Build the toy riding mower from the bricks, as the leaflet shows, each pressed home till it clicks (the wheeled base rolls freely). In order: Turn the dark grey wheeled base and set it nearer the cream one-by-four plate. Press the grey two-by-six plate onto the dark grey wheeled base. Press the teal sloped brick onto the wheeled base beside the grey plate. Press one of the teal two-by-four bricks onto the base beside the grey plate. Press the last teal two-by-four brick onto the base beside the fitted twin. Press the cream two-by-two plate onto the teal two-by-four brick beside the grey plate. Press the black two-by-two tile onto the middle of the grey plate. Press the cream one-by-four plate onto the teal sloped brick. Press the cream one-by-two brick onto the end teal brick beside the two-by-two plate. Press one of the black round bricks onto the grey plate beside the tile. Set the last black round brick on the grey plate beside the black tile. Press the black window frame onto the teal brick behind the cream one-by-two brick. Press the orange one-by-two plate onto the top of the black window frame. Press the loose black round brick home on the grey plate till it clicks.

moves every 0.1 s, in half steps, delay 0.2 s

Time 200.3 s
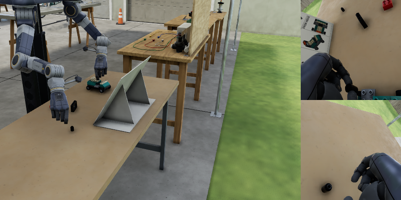C523 R411657536500600500539500408015t517525607i517567608m507544574r490540566l479539560e339612611 L429649665499600499500501600004t518467606i519441608m507456563r490459557l478459551e420615766

Rt501505499i501496499m500500499r500500499l500500498 L504526528502510501500
Rt500500501i499504501m500500502r500500501l501500501
Rm500500501
hold
hold
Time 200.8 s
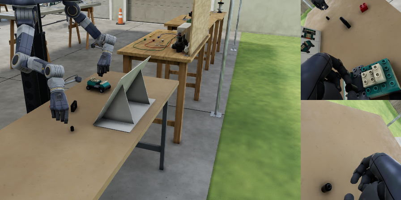C523 R411657536500600500539500408009t517529605i518563607m506544573r490540565l478539558e339612611 L431650677499600499518502598004t518467606i519441608m507455563r490457556l478458551e418616775

hold
L501512502
L501526502501500498500
L499530502501500496500e493506504
L499528504499500496500e494504505
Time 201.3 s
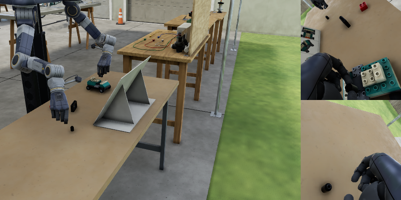C523 R411657536500600500539500408013t517528606i517567608m506544574r490540566l479539560e339612611 L431651677499600499518501598004t518467606i519441608m507455563r490457556l478458551e418616775

L499522504
L499516502
L497510503
L494506505
L497506503
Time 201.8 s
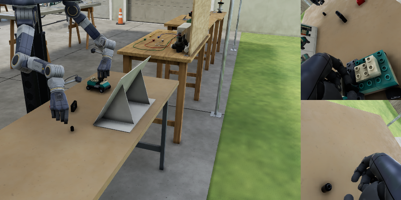C523 R411657536500600500539500408013t517528606i517567608m506544574r490540566l479539560e339612611 L431658677501600499518501598004t518467606i519441608m507455563r490457556l478458551e416618776

L499508502
L498506499
L496504499
L496508499
L498510499t501494498
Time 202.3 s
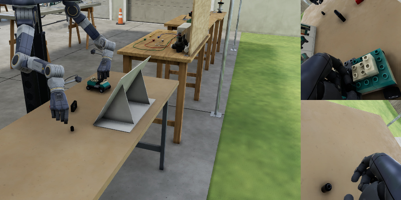C523 R411657536500600500539500408013t517528606i517567608m506544574r490540566l479539560e339612611 L431659678501600499518501598004t518467606i519441608m507455563r490457556l478458551e415618776

L498510501
L499504502
hold
hold
L499508502t501492497i501510495
L499512502t502488495i502513493
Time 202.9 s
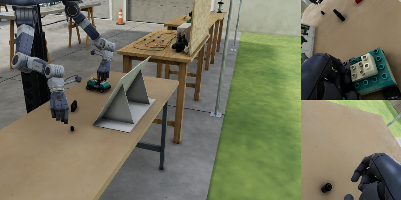C523 R411657536500600500539500408013t517528606i517567608m506544574r490540566l479539560e339612610 L431661677501600499518501598004t518467606i519441608m507455563r490457556l478458551e414619776

Lt502488494i502514492
L499512504502500499500t502487494
hold
hold
hold
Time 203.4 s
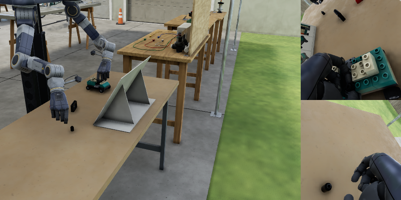C523 R411657536500600500539500408013t517528606i517567608m506544574r490540566l479539560e340612611 L431661677501600498518502598004t519467606i523442607m507455563r490457556l478458551e414619776

R512506508 L499504502t501489495
R525516514 L499500502500500500500t501495498i498506497
R529532515 L501498502t500501500i500499500
R525544514 L499494502t500502500i500498500
R516544511 L499472504t500504501i501497500
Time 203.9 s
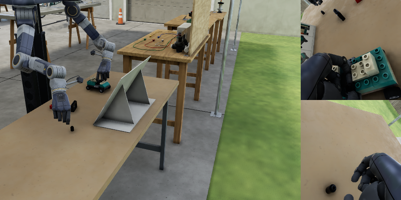C523 R414659538500600500539500408013t517528606i517567608m506544574r490540566l479539560e341612611 L431661677501600499518501598004t518467606i524442607m507455563r490457556l478458551e414619776

R503536505 L503450511500496500500t500505500i501496499
R498520501 L518444543500488500500i498494500m500501504r500501504l500500502
R497506503 L533450577500480500500t499502499i497495500m500502507l500501503e486494552
L546462597501474502500i496497501m500502508r500502507l501503504
L550472605501472502500t499500500i496499501m499500506l501502505
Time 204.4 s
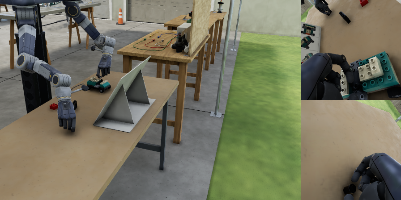C523 R417670539500600500539500408013t517528606i517567608m506544574r490540566l479539560e345612612 L433652681502600499514501599011t519472606i524437607m507456564r490457556l478458551e414618779

L550476605501472502500m499499504r500500503l500500503
L547478600501474502500i498500500m500499503r500500502l500500503
L538484582502482501500r500500502
L528488561502488501500m500500501l500500502e488490528
L513492533i499500500
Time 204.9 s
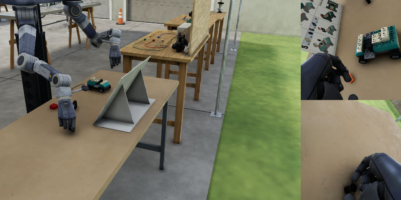C523 R417670539500600500539500408013t517528606i517567608m506544574r490540566l479539560e345613613 L446644708500600499488501599013t517473606i518434608m506457573r490459563l478460557e403618794

L503498511r500501501l501500501
hold
hold
hold
hold
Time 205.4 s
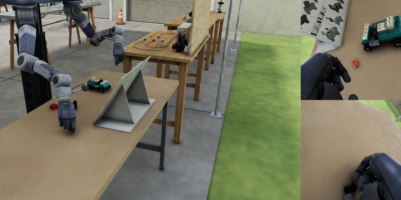C523 R417670539500600500539500408013t517528606i517567608m506544574r490540566l479539560e345612613 L450643716500600500483500599013t517473606i517434608m506457574r490460566l479461559e401617798

hold
R498498499
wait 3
Rt500505500i500495500
hold
hold
Ri500495500
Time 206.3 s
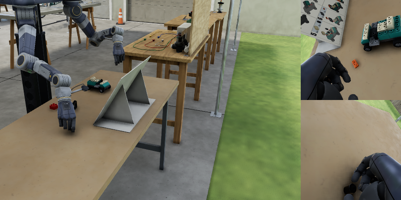C523 R417670539500600500539500408012t517528606i517567608m506544574r490540566l479539560e345612612 L450643716500600500483500599013t517473606i517434608m506457574r490460566l479461559e401617798

Ri500495500
Rt500501500
Rt500499499i500499499
Rt501502498i501497498m500500498r500500498l500500498
Rt501506496i501494496m500500497r500500497l500500497
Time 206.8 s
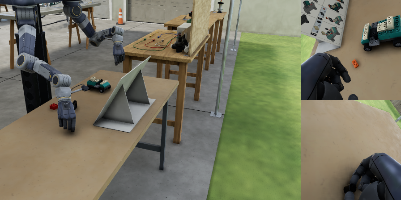C523 R417670539500600500539500408005t517532607i518560608m506544574r490540566l479539560e345612612 L450643716500600500483500599013t517473606i517434608m506457574r490460566l479461559e401617798

Rm500500497
Rt500507498i501493497m500500497r500500497l501500497
Rm500500497r500500497
Rm500500497l501501498
Rt501507497i501492496m500500497r500500497l500501498
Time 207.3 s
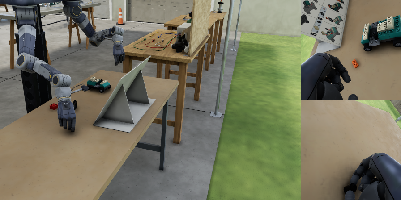C523 R417670539500600500539500408003t518533605i518559607m506544571r490540563l479539556e345612612 L450643716500600500483500599013t517473606i517434608m506457574r490460566l479461559e401617798

Rm500500497l500500498
Rm500500497r500501497l500500498 Lt500501501i500498502
Lt500506509i498491511
Rm500501497r500501498l500501498 Lt500520517i497476517
Lt499531516i498469513
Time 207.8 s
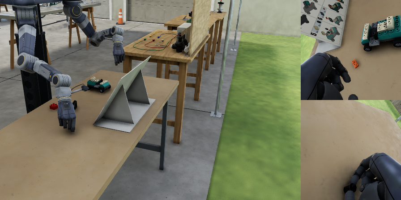C523 R417670539500600500539500408003t517534606i518559608m506544566r490540559l479540553e345612612 L450643716500600500483500599013t517473606i517433608m506457574r490460566l479461559e401617798

Lt501530509i500475505
Rr499501499l500501499 Lt499521501i501487500
Lt498510499i501492499
Lt497504499
hold
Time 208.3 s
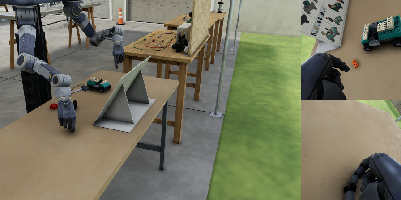C523 R417670539500600500539500408003t517534606i518559608m506545563r490541557l479541551e345612612 L450643716500600500483500599065t518508624i515399625m506457574r490460566l479461559e401617798

hold
Lt500501500
R498486508500498500500 Lt500493501i499512502
R499462516500492500500 Lt500491502
R501450544500482500500 Lt500493502i500505502
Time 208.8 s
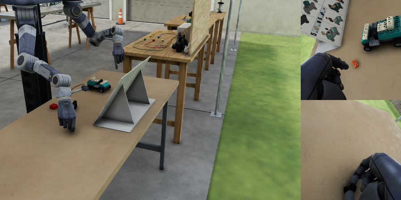C523 R417669539500600500539500408003t517534606i518559608m506545563r490542556l478541551e345612612 L450643716500600500483500599072t515512623i515394624m506457574r490460566l479461559e401617798

R506456583500470500500e459530525 Lt500487502i500509502m500500498r500500498l500500499
R508468613500460500500e454538536 Lt500499500i500502500m500500501r500500501l500500501
R509476624500452500500e456536541 Li500500499m500500501r500500501l500500501
R509480628500444500500e463532541 Lr500500501l500500501
R509480628502438501500e468526536
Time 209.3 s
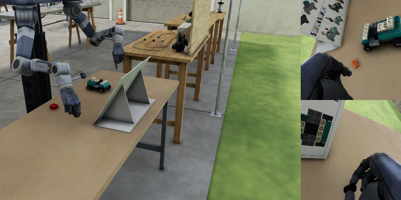C523 R418659559500600499561499420003t517534606i518559608m506545563r490542556l478541551e336619618 L449643716500600500483500599051t515500626i515411628m506457573r490460566l479461559e401617798

R509482628502434501500e474520530 Lt500500499i500494498
R509482628502432501500e480514523 Lt500498499i500495498
R510480626502430501500e487508515 Lt500493501i501500500m500500499r500500499l500500499
R509480624502430501500e494502507 Lt500482501i500512501m500500497r500500497l500500497
R508482626502430501500e501498498 Lt500500499i500493498m501500500r499500500l500500499
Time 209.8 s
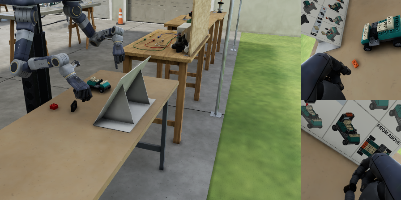C523 R421654593500600499595500468003t518534606i518559608m506545563r490542556l478541551e327626627 L450643716500600500483500599055t515502624i515407627m506457574r490460566l479461560e401617798

R510482626502430501500e507496490 Lt500504499i499491497m500500501r500500501l500500501
R510482626502430501500e515492484
R510482626502432501500e523488480
R508482628502436501500e532486478 Li500495498
R508480626502440501500e542486479 Lt500501500i500495498
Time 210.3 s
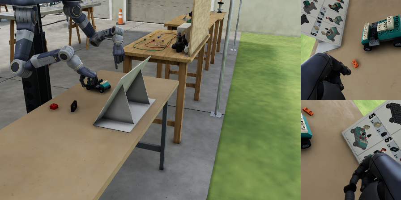C523 R423649626500600500595500531003t518534606i518559608m506545563r490542556l478541551e328626627 L450643716500600500483500599053t515500624i515408627m506457574r490460566l478461560e401617798

R508482626502446501500e549486481 Lt500495500i500496499
R509488624502454501500e554486487 Lt500485501i500506501m500500497r500500498l501500498
R507504602502464501500e544492499 Lt501475500i501517502r500500497l501500497
R503526566502478499500e522502511 Lt500505500i500495498m500500501r500500501l501500500
R500532534502488499500 Li500488497m500500502r500500502l500500501
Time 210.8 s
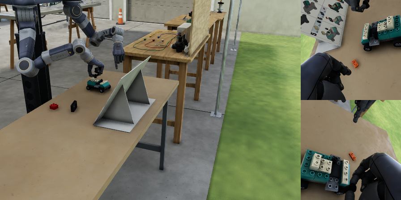C523 R426645660499600500568501573003t518534606i518559608m506545563r490542556l478541551e339622622 L450643716500600500483500599043t515492625i515411628m506456573r490460565l479461559e401617798

R499518510
hold
Li500495498
Li500494498
Lt500491500i500501500m500500499r500500499l500500499
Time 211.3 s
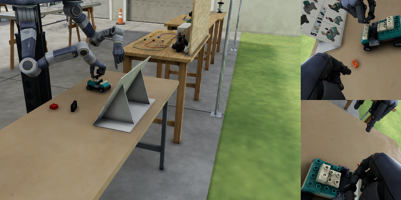C523 R426650666499600501562500579003t518534606i518559608m506545563r490542556l478541551e342622624 L450643716500600500483500599054t515500625i515407627m506456574r490460566l479461559e401617798

Lt501480500i500512501m500500497r500500497l500500497
R496500499 Lt501473499i501521501l501500497
Lt500508499i500489497m500500501r500500501l500500501
R498500499 Li499482496
Lt499499500i498499497r500500502l500500502
Lt500490499i500511497m500500501l500500501
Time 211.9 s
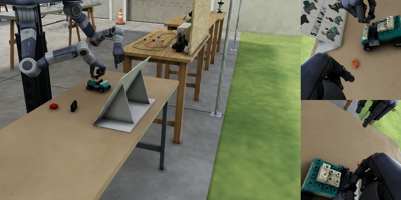C523 R426650666500600501562500579003t518534606i518559608m506545563r490542556l478541551e342623624 L450643716500600500483500599025t516480625i516425629m506457572r490460564l479461557e401617798

R498500499 Lt500496500i500505498
R498510499498500499500 Lt500513499i500487498
R499522498 Lt500516500i500484500
R501528498
R501528498499500498500 Lt500505500
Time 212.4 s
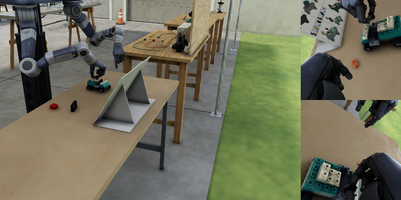C523 R426651666500600500562500579003t518534606i518559608m506545563r490542556l478541551e342623625 L450643716500600500483500599038t515489625i515416626m506457574r490460566l478461559e401617798

R498520499
R498514499
R498508501
R495506503
R496506501
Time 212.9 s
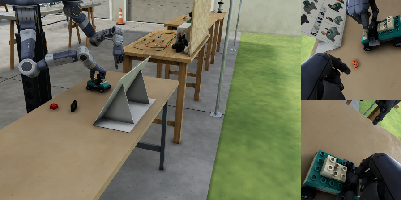C523 R426657666501600500562500579003t518534606i518559608m506545563r490542556l478541551e340624627 L450643716500600500483500599055t515501624i515406626m506457574r490460566l478461559e401617798

R498508499
R499506502
R499504504t501506498i502492496r500501499
R499508504
R498510501
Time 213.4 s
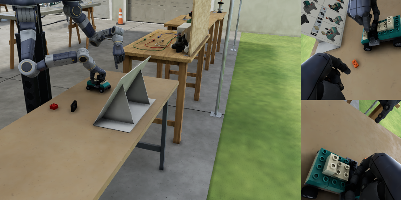C523 R426659666501600500562500579003t518534606i518559608m506545563r490542556l478541551e339625628 L450643716500600500483500599055t515501624i515406626m506457574r490460566l478461559e401617798

R498510501
R498504499
hold
hold
R498500499
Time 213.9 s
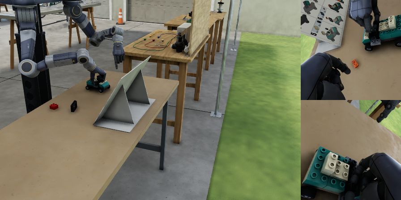C523 R426660666501600500562500579003t517533606i519559607m506545563r490543556l478541551e339625628 L450643716500600500483500599055t515501624i515406626m506457574r490460566l478461559e401617798

R498494499
R498486499
R498478499
R498482501
hold
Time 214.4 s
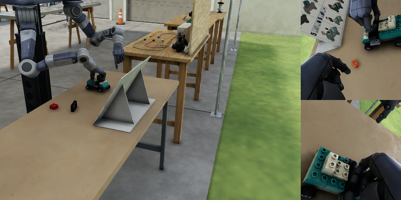C523 R426659666500600500562500579003t517533606i519559607m506545563r490543556l478541551e339625628 L450643716500600500483500599055t515501624i515406626m506457574r490460566l478461559e401617798

hold
hold
R499478502493506502500
R500458506486510504500
R500452508484512506500
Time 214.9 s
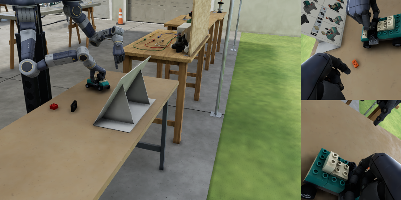C523 R426657666501600500562500579003t518533606i519559607m506545563r490543556l478541551e339625628 L450643716500600500483500599055t515501624i515406626m506457574r490460566l478461559e401617798

R500458508484512506500
R498474506491508503500
hold
R498498499
hold
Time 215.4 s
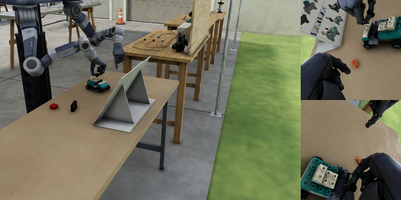C523 R426647667496599487569512572003t518533606i519559607m506545563r490543556l478541551e347621624 L450643716500600500483500599055t515501624i515406626m506457574r490460566l478461559e401617798

R498500499t501507497
R493506496504502495500e479508502
R490510491508506488500
R489510488512508483500
R488508490511506484500
R492506493505504491500
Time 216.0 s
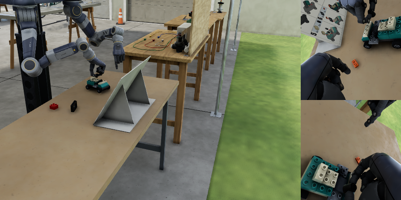C523 R426648666500600490571507570003t518533606i519559607m506545563r490543556l478541551e342623625 L450643716500600500483500599055t515501624i515406626m506457574r490460566l478461559e401617798

R496502499501502496500
hold
hold
R498512499
R498524499
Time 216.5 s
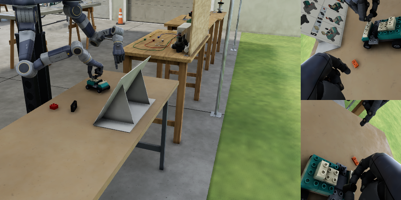C523 R425650665507600495573498568003t518533606i519559607m506545563r490543556l478541551e334627630 L450643716500600500483500599055t515501624i515406626m506457574r490460566l478461559e401617798

R498530501t502507496i500493497
R498528501
R500522500501500498500
R498514499
R496508501
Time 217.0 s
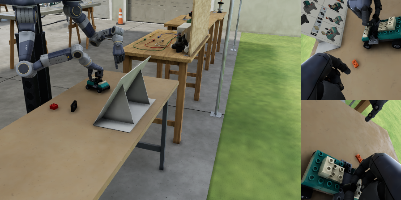C523 R425656665507600495573498568003t519533606i518559608m506545563r490543556l478541551e332629633 L450643716500600500483500599055t515501624i515406626m506457574r490460566l478461559e401617798

R495506503
R495508503
R498508501
R500506500
R501504502
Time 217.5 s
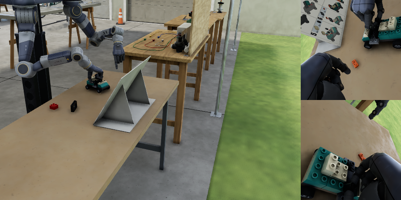C523 R424659666508600496573497568003t519533606i518559608m506545563r490543556l478541551e330630636 L450643716500600500483500599055t515501624i515406626m506457574r490460566l478461559e401617798

R499504502
R498508501
hold
hold
hold
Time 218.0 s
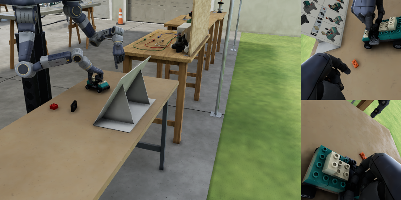C523 R424660666508600496573497568003t519533606i518559608m506545563r490543556l478541551e330630636 L449643716500600500483500599055t515501624i515406626m506457574r490460566l478461559e401617798

R498508499t500508496i502492496
R498510499t500512494i502488493
Rt500513494
R498510501
hold
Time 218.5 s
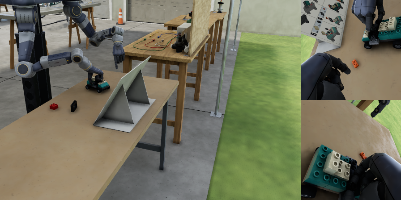C523 R425661666508600496573497568003t519533606i518559607m506545563r490543556l478541551e330630637 L449643716500600500483500599055t515501624i515406626m506457574r490460566l478461559e401617798

hold
R498504499t500506497i501493497
R498500499t499500500i500499500 L499498498
R500498500500500500500t500498500i500501500 L496498478499506502500
R498492499t500497500i500503500 L489496453499514504500
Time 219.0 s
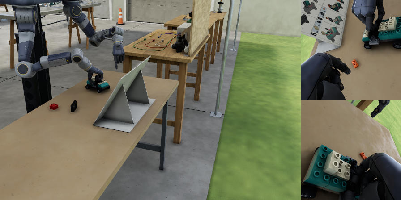C523 R424661666508600496573497568003t519533606i518559607m506545563r490543556l478541551e330630637 L449643716500600500483500599055t515501624i515406626m506457574r490460566l478461559e401617798

R497472497500504500500t500496500i499504500 L485496426500524508500
R493452488500512500500t500495501i499506500m500499503r500499502l500499501 L484496407501534511500
R484452462500532500500t499497500m500500506r500498506l500499503e483502507 L481496396502544515500
R474462434502552501500t499498500m500500506r500498506l501498506 L480496392501548517500
R468474426501562502500m500500506r500497504l500500504 L480496387501550517500
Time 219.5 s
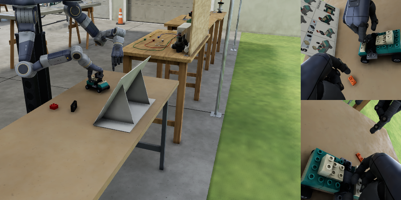C523 R424655665508600495576497565010t519529606i518564607m506544563r490542556l478541551e331630636 L447642701494600501501499600055t515501624i515406626m506457574r490460566l478461559e414613789

R469486428501566502500t499500500m500499505r500500505l500499503 L477496389504550516500e565444369
R472494433501568502500m500499505l500500502 L478502393504544514500e543444363
R473496438501568502500 L481514402505534510500e519454368
R474494440502566501500r500500502l501500502 L486530437503522505500
R474496442502566501500 L492538472501510502500
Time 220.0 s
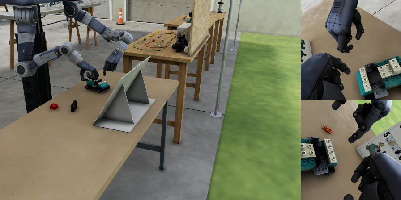C523 R417649646503600494599497514013t517527606i517567607m506543573r490540564l478539556e323634654 L442642672480597510545500589055t515501624i515406626m506457574r490460566l478461559e434599757

R475496444501566502500l500500502 L497528495
R475496444501568502500l500500501
R476496443500566500500l500500501 L499500502498500499500
R476496443501566498500
R476494441502566499500 L499500502
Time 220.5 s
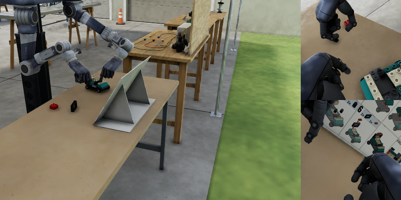C523 R411648630499600496588499453013t517527606i517567607m506543574r490540566l478539559e324635664 L440648663478597514554500584055t515501624i515406626m506457574r490460566l478461559e433597744

R475494438502568499500
R473494436501568498500
R470494433501566498500e520484435
R468498428502566499500e518484439
R468508426502562499500e518486455
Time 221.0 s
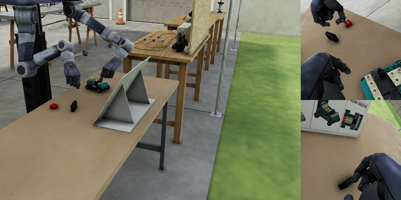C523 R405646612499600498543499410013t517527606i517567607m506543574r490540566l478539559e325633648 L440648663478597514554500584055t515501624i515406626m506457574r490460566l478461559e433597744

R477526445501544498500e510494482
R486538471498526499500
R493528489500512500500
R498510499500504500500
hold
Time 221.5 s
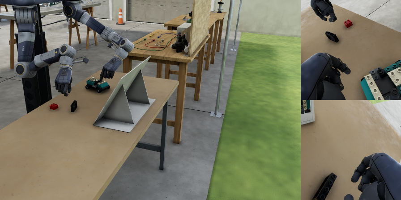C523 R398651596500600500498500400013t517527606i517567607m506543574r490540566l478539559e328631640 L440648663478597514554500584055t515501624i515406626m506457574r490460566l478461559e433597744

R499498504
hold
Rt501497504i499504506
Rt501487514i498516515
Rt500474518i498530517
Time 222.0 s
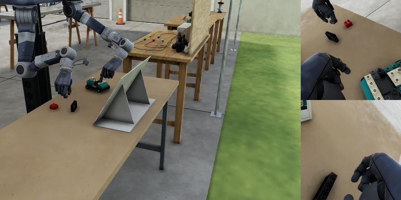C523 R398652596500600500496500400013t517527606i517567608m506543574r490540566l478539559e328631640 L440648663478597514554500584055t515501624i515406626m506457574r490460566l478461559e433597744

Rt499467513i499533509
Rt498474504
Rt498486499
Rt498494498i500503499
hold
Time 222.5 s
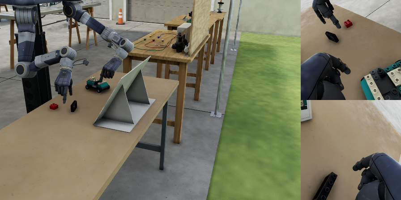C523 R398653596500600500496500400066t517492624i515604624m506543574r490540566l478539559e328631640 L440648663478597514554500584055t515501624i515406626m506457574r490460566l478461559e433597744

hold
Rt500499500
hold
hold
hold
hold
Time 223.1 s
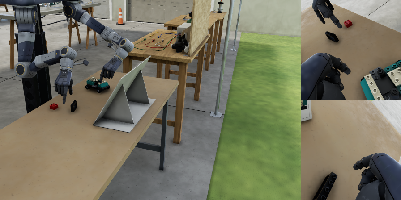C523 R398652596500600500496500400072t515488623i515606623m506543574r490540566l478539559e328631640 L440648663478597514554500584055t515501624i515406626m506457574r490460566l478461559e433597744

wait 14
R515506500t500505501i500488502 L486502511
R527518500t500511501 L474510517
R534532500t500508501 L468526522
R531544501t500506500i500496500 L470538522
R518546501t500502500i500497500 L481542515
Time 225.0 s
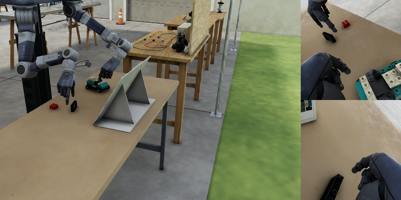C523 R402655596500600500496500400059t515495624i515595625m506543574r490540566l478539559e330631638 L437650665478597514554500584055t515501624i515406626m506457574r490460566l478461559e433599747

R506540502t500511501i500489501m500500498r500500498l501500499 L492536506
R499522502t500502500i500501500m500501500r500500499l501500500 L498520501
R498506501r500501500
R498500501498500499500m500500501r500500501l500500501 L499498502501500498500
Ri500502500
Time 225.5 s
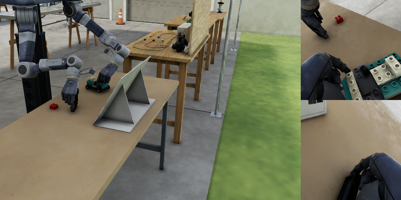C523 R406665596500600500496500400048t515503625i515589626m506544573r490540565l479539559e331631639 L434659667478597514554500584055t515501624i515406626m506457574r490460566l478461559e429605750

L499498502500500500500
hold
hold
Rt500505500i500496500 Lt500496500i500502500
Rt500506500 Lt500495500i500503500
Ri500496500 Lt500495500
